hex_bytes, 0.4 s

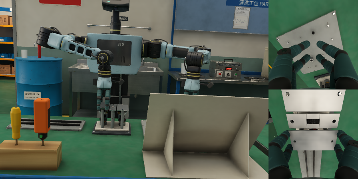R -128 305 1132, 0 100 0, 4 0 -100, 99, tips 18 -57 131, 19 58 131, -19 58 131, -19 -57 132. L 274 290 1111, 0 100 0, -37 0 -93, 13, tips 18 15 132, 19 -15 131, -19 -15 131, -19 15 131. Base. Camera 415, 1 19 98, 100 -5 0

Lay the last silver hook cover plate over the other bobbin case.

7FE7F983F8008008003F0800800800800800800800800800800800800800800800800800800E2B800800800800800800800800800800800800800800800
